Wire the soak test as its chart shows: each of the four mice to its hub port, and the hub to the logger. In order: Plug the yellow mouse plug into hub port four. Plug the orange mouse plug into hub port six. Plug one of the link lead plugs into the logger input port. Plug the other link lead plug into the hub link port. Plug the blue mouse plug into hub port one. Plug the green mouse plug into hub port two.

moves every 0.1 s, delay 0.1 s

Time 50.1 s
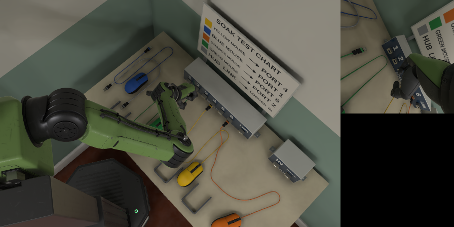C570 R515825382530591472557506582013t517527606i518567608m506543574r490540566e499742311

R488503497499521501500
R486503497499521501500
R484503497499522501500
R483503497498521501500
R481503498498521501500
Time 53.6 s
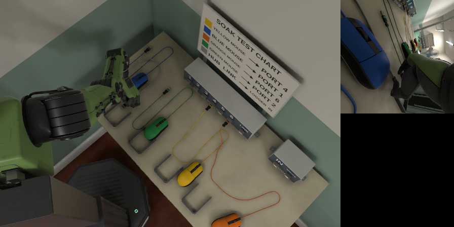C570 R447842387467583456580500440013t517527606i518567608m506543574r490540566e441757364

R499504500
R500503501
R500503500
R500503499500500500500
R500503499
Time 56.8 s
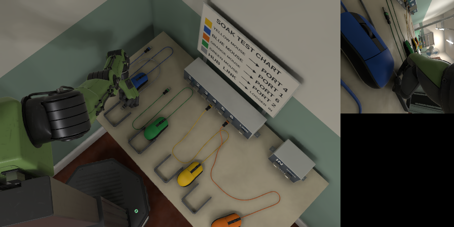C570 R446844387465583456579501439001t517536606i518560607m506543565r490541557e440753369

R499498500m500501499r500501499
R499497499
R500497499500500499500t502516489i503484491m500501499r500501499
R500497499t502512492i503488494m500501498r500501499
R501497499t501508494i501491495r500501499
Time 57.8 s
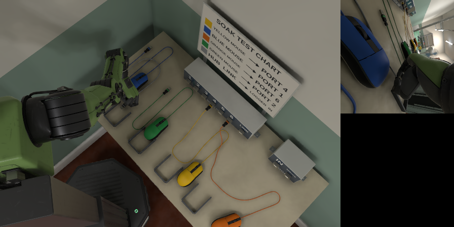C570 R447841386467583455580500440003t518534606i518559607m506546562r490543555e442757363

R503495498
R503495499
R502496499
R501498499500500500500
hold
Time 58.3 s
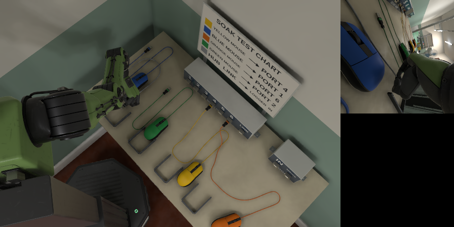C570 R448839386468584455580499440003t518534606i518559607m506545562r490543556e443759360

hold
hold
R506499500501498501500
R514499499502496502500
R525498497503492503500
R532497496504489504500
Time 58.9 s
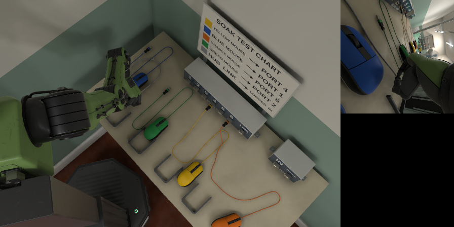C570 R451838386468584455582500442003t518534606i518559607m506545562r490543556e445760358

R539495494505486504500
R542494493505484504500
R542494491504482503500
R539494491504481502500t502512494i502490495
R536494490504481502500t502514492i503488493
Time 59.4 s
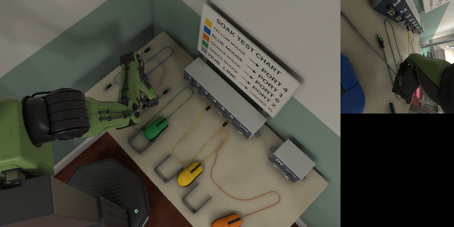C570 R471836383474585455593510465003t518534606i518559607m506545562r490543556e459763345

R534494491504481501500t502516491i503486492
R531494491503482500500t502518489i501484490
R529494491503481500500t503520487i500483488
R526495492503481500500t503516490i501485491r500500499
R524495492502481500500t503512493i501489494m500500499
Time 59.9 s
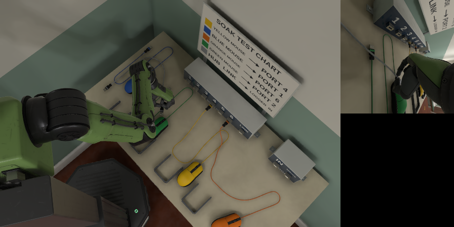C570 R488833378488588453599513499002t517535606i520559607m506545562r490543556e472761331

R522495493502481500500t502511494i501491495
R521495494501481500500t502510494
R519496495501481500500t502509495i501492496
R517497495501481500500i502492496m500500501
R515497495501481500500r500500501
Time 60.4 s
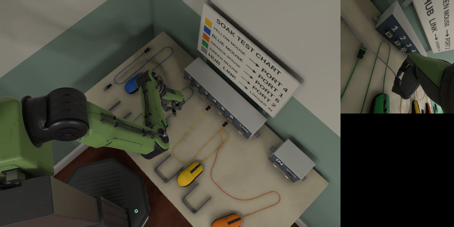C570 R500831375504589455593513533003t518535606i518559607m506545562r490543555e483756320

R514497496501482500500
R513497496501481500500
R512498497501481500500
R510499497500481500500
R509500497500481501500
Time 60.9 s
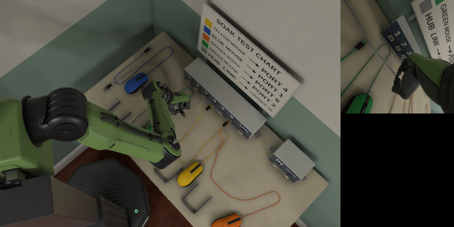C570 R508829373519590460577512563003t518535606i519559607m506545562r490543556e492749311

R508500497500481501500
R508500497500481501500
R507500497500481501500
R506501497500481501500
R506501497500481502500
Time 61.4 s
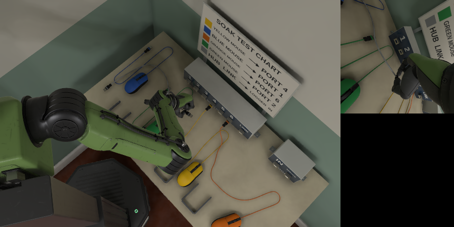C570 R513829372530590468551513585003t518535606i519559607m506545563r490543556e499741306

R506502496500481502500
R506501496500481502500
R506502495500481502500
R507502495500481502500
R507501495500481502500
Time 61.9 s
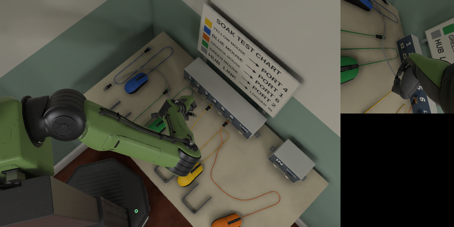C570 R516830371536591479519515597003t518535606i519559607m506545563r490543556e505732303

R508500494500481503500
R509500494500481503500
R511500493500482503500
R512498493501482503500
R515496493501481503500
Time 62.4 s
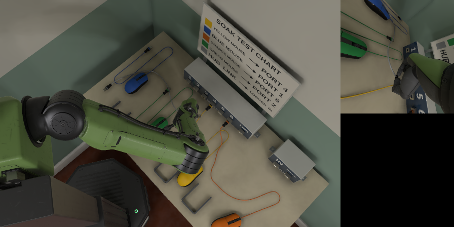C570 R521831368537592492485515598003t518535606i519559607m506545563r490543556e510724303

R517494493501481503500
R520492492501481503500t502510494i501491495
R521490492502482502500t501509495i500492496
R520488493502484502500
R518488494502486502500i501492496
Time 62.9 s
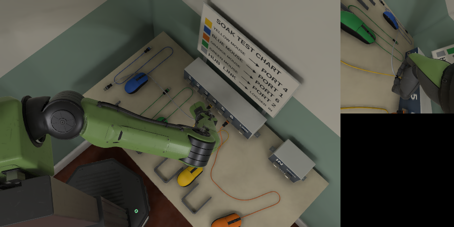C570 R530827365533594506452511587003t518535606i519559607m506545563r490543556e514717307

R513490495501490502500
R509492496501493501500
hold
R501498499
hold
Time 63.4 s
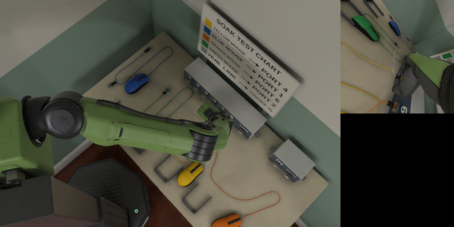C570 R536823363529595513438508578003t518535606i518559607m506545563r490543556e515714309

hold
R500500500
hold
R500499500500499500500
R500496503501498501500
R501493508502496502500
R501487515504494503500
R501481519505491505500
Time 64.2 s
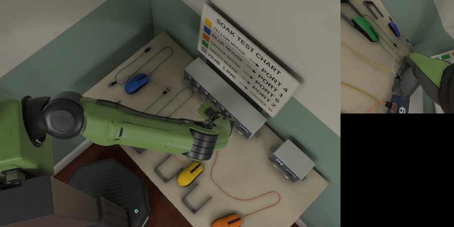C570 R537821365527595515436506577003t518535606i518559607m506545563r490543556e516714310

R501477521506489506500
R500474522506488506500
R500472521506488506500
R500471519506488506500
R499470518506488506500t501510494i502491495
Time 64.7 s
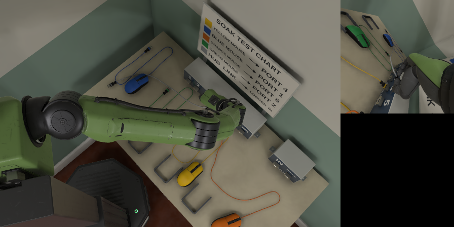C570 R536810376514595529423493563003t518535606i518559607m506545563r490543556e517710317

R499469517506488506500t501509495i502492495
R499467515506488506500
R499466513506488506500t501511494i502490494
R498466512505488505500t502514492i502488493
R498469509505489505500t502516490i502486491
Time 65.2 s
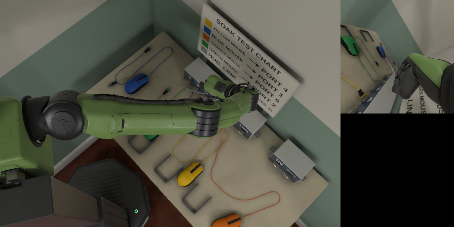C570 R536793384497592540413478544003t518535606i519559607m506545563r490543556e518706324

R498475506504492504500t502518489i502484490
R499482504502494503500t502515491i501486491
R499490502501497501500t502512494i501489494m500500499r500500499
Rt501509495i501492496
hold
